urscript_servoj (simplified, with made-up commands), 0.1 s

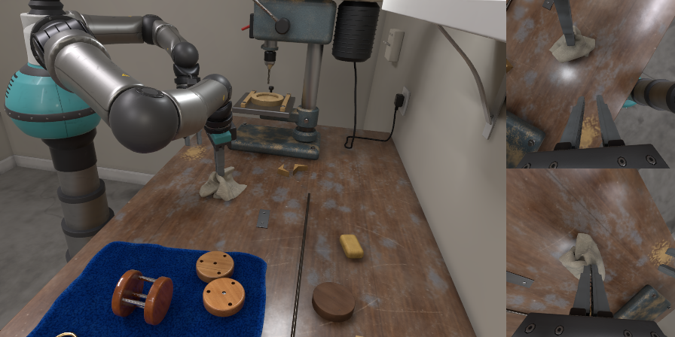R joints 20 81 -33 133 77 -71 57, 302 -238 61, 16 21 -96, 15 96 24, 2. L joints 90 15 -98 112 -92 68 -3, 293 -97 91, -5 -24 -97, -98 18 0, 22. Torso joints 310. Camera -61 -915 466, 50 73 -46, 84 -55 4
right: servoj([0.3541, 1.4162, -0.5769, 2.3175, 1.3450, -1.2438, 0.9918])
right: rq_move(249)
left: servoj([1.5750, 0.2576, -1.7142, 1.9488, -1.6003, 1.1862, -0.0592])
left: rq_move(185)
set_torso([0.310])

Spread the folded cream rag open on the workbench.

right: servoj([0.3732, 1.3801, -0.5845, 2.3167, 1.3240, -1.3042, 1.0151])
right: rq_move(244)
